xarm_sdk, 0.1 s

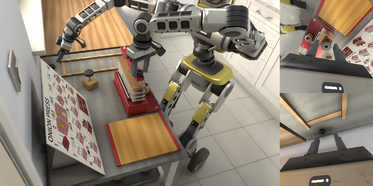R 562 -534 81, 43 -25 -87, 50 86 0, 48. L 452 -27 236, 0 0 -100, 100 -7 0, 47. Base. Camera 990 495 801, -54 -51 -67, -73 68 6
right.set_servo_cartesian([562.3, -534.4, 81.3, 179.9, 29.9, 149.8])
right.set_gripper_position(368)
left.set_servo_cartesian([452.5, -26.9, 236.0, -179.9, 0.1, 86.1])
left.set_gripper_position(367)
base.move(0.0, 0.0, 0.0)

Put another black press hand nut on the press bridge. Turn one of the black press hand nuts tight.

right.set_servo_cartesian([567.4, -557.8, 72.3, 179.9, 29.9, 146.3])
left.set_servo_cartesian([452.4, -26.9, 236.0, -179.9, 0.1, 86.1])
